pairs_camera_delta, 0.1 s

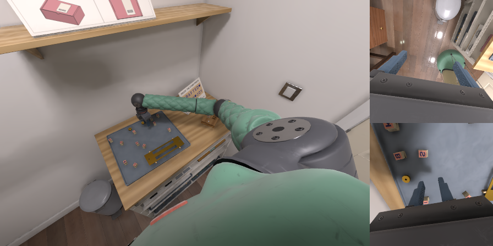R -274 1 921, 0 65 76, 70 54 -46, 33. L -684 343 358, 0 65 76, 78 -47 41, 110. Base. Head -38 49. Camera 783, 1 -65 -76

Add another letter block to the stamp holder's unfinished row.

R: position x=-56 y=+16 z=-12 rotation rx=+0.0 ry=+0.6 rz=+0.8 | L: position x=+0 y=+0 z=+0 rotation rx=+0.1 ry=-0.1 rz=+0.0 | head pan=+0.1 tilt=+0.0
